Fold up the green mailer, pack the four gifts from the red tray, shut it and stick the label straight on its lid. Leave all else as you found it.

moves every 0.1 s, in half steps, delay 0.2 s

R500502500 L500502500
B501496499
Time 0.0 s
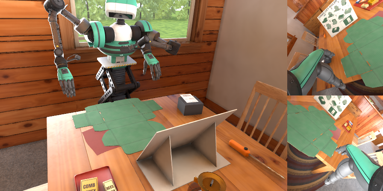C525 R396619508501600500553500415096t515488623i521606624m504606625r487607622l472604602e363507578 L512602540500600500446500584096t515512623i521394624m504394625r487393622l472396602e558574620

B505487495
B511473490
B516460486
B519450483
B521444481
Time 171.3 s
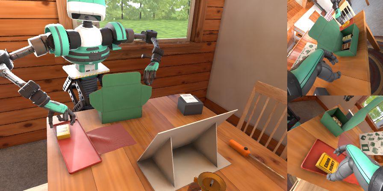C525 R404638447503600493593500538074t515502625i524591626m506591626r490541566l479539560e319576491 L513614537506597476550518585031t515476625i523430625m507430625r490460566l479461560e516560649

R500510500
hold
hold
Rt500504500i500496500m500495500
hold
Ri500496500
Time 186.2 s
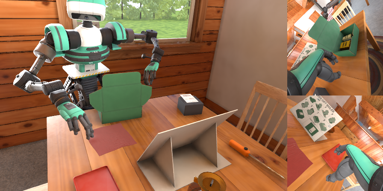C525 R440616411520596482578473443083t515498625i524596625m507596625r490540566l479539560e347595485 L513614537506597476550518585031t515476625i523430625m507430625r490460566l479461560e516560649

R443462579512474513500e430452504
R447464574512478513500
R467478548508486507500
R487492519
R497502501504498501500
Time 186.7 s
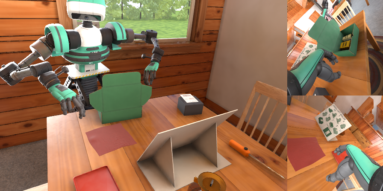C525 R426607429513599493589485457083t515498625i524596625m507596625r490540566l479539560e331586487 L513614537506597476550518585031t515476625i523430625m507430625r490460566l479461560e516560649

hold
hold
hold
B496504496
B490510488
R500500504 B483518478
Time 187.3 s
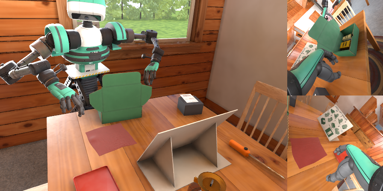C525 R426607429512599494590486458083t515498625i524596625m507596625r490540566l479539560e331586487 L513614537506597476550518585031t515476625i523430625m507430625r490460566l479461560e517560650

B477524470
B471530464
B467535459
B465538455
B464539453
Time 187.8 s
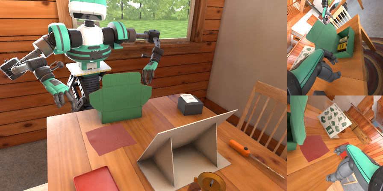C525 R413607443512599493585487449083t515498625i524596625m507596625r490540566l479539560e323586514 L509614542503597476558517579031t515476625i523430625m507430625r490460566l479461560e525560655

B464539453
B466537455
B469534459
B473529465
B478523472
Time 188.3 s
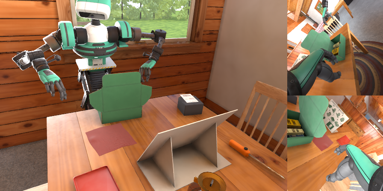C525 R394606471511599491575486436083t515498625i524596625m507596625r490540566l479539560e317586554 L505614552499597476570518569031t515476625i523430625m507430625r490460566l479461560e539560660

B484516481
B491508489
hold
hold
hold
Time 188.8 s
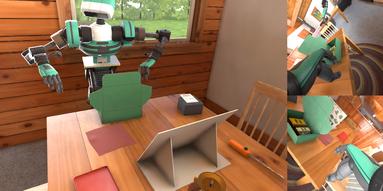C525 R386606485510599490570486430083t515498625i524596625m507596625r490540566l479539560e316586570 L504614557497597476576518563031t515476625i523430625m507430625r490460566l479461560e545560661

hold
hold
hold
hold
hold
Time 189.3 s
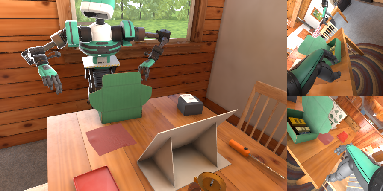C525 R386606484510599491570486430083t515498625i524596625m507596625r490540566l479539560e316586569 L504614556497597476576518563031t515476625i523430625m507430625r490460566l479461560e545560661

R544492508500508500500t500505500i500494500m500494500 L489512462500510494500t500499500i500501500m500501500
R588480516498516499500t500510500i500488500m500489500 L477520423502518490500
R613476519496518499500t500511500i500487500m500488500 L471524402502522488500
R611476516499518497500t500510500i500488500m500488500 L473524400501522485500
R609476517499518497500t500510500i500488500m500488500 L470524403501524485500
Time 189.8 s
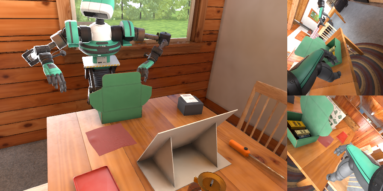C525 R398604486509599489565486425068t515505625i524587625m506588625r490540566l479539560e323589564 L501616546500597477581514557029t515476625i523431625m506431625r490460566l479461560e545570646

R608474519497518497500t500510500i500488500m500488500 L469524405501524485500e466528385
R609474522496518499500t500510500i500489500m500489500 L469524405501522485500
R610476520498518499500t500510500i500495500m500495500 L474522409499520487500
R609476517499518497500t500502499m500498499 L483516442499514491500
R609476517499518497500t501514496i499491498m500491497r500501498l500501498
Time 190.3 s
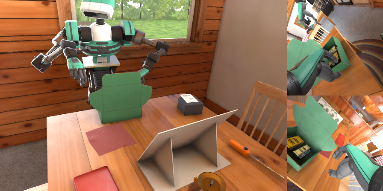C525 R427597491508599487552484416035t515520625i524569625m506570625r490540566l479539560e346593552 L493622521507597478592502539029t515475625i523431625m506431625r490460566l479461560e535578616

R608472519496518499500t500503500i500499500m500498500r500501500l500500499 L500500500
R605468516496518499500t501508499i499497500m500497500r500500499l500500499
R591460502494514498500t500496502i500504501m500504502r500500501l500500501
R574448485495510496500t500498501m500502501
R555432467491506495500
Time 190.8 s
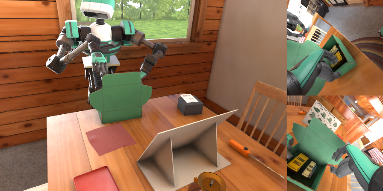C525 R455589494506598484538483409020t515530623i523565625m506565625r490540565l479539559e373589545 L492623516509597477594500535029t515475625i523431625m506431625r490460566l479461560e533579613

R543422452489502496500
R536436437491500497500e542436486
R532460431493500497500
R520484452
hold
